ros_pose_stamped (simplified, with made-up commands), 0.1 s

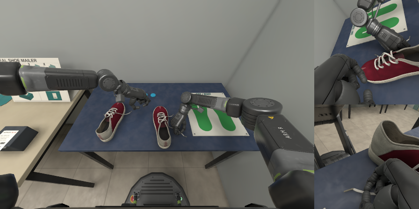R 388 -144 -3, -34 -22 -91, -53 85 -1, 0, tips 18 38 106, 19 51 108, 7 44 67, -10 40 60, -21 40 54. L 454 84 168, -8 -4 -100, -46 89 0, 5, tips 18 -32 106, 18 -61 108, 7 -44 74, -10 -40 66, -21 -39 60. Base. Head 0 46. Camera 100 0 602, 66 0 -76, 0 -100 0
right_pose: {position: {x: 0.3881, y: -0.1440, z: -0.0034}, orientation: {x: 0.271, y: -0.939, z: 0.061, w: 0.200}}
right_gripper: {position: 0.0000}
right_thumb: {thumb_x: 0.0177, thumb_y: 0.0384, thumb_z: 0.1064}
right_index: {index_x: 0.0191, index_y: 0.0510, index_z: 0.1082}
right_middle: {middle_x: 0.0066, middle_y: 0.0437, middle_z: 0.0674}
right_ring: {ring_x: -0.0099, ring_y: 0.0401, ring_z: 0.0600}
right_little: {little_x: -0.0212, little_y: 0.0395, little_z: 0.0544}
left_pose: {position: {x: 0.4535, y: 0.0837, z: 0.1679}, orientation: {x: 0.239, y: -0.970, z: 0.011, w: 0.042}}
left_gripper: {position: 0.0051}
left_thumb: {thumb_x: 0.0175, thumb_y: -0.0325, thumb_z: 0.1060}
left_index: {index_x: 0.0179, index_y: -0.0614, index_z: 0.1077}
left_middle: {middle_x: 0.0067, middle_y: -0.0437, middle_z: 0.0737}
left_ring: {ring_x: -0.0097, ring_y: -0.0397, ring_z: 0.0657}
left_little: {little_x: -0.0210, little_y: -0.0393, little_z: 0.0598}
base: {forward: 0.0000, left: 0.0000, turn_left: 0.000}
head: {pan: -0.001, tilt: 0.800}

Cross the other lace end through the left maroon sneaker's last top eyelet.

right_pose: {position: {x: 0.3890, y: -0.1434, z: 0.0186}, orientation: {x: 0.249, y: -0.946, z: 0.062, w: 0.199}}
right_thumb: {thumb_x: 0.0180, thumb_y: 0.0429, thumb_z: 0.1041}
right_index: {index_x: 0.0199, index_y: 0.0461, index_z: 0.1049}
right_middle: {middle_x: 0.0066, middle_y: 0.0436, middle_z: 0.0661}
right_ring: {ring_x: -0.0099, ring_y: 0.0412, ring_z: 0.0580}
right_little: {little_x: -0.0209, little_y: 0.0398, little_z: 0.0531}
left_pose: {position: {x: 0.4557, y: 0.0633, z: 0.1728}, orientation: {x: 0.239, y: -0.970, z: 0.011, w: 0.042}}
left_gripper: {position: 0.0054}
left_thumb: {thumb_x: 0.0175, thumb_y: -0.0323, thumb_z: 0.1060}
left_index: {index_x: 0.0183, index_y: -0.0617, index_z: 0.1077}
left_middle: {middle_x: 0.0066, middle_y: -0.0439, middle_z: 0.0739}
left_ring: {ring_x: -0.0098, ring_y: -0.0397, ring_z: 0.0657}
left_little: {little_x: -0.0208, little_y: -0.0385, little_z: 0.0597}
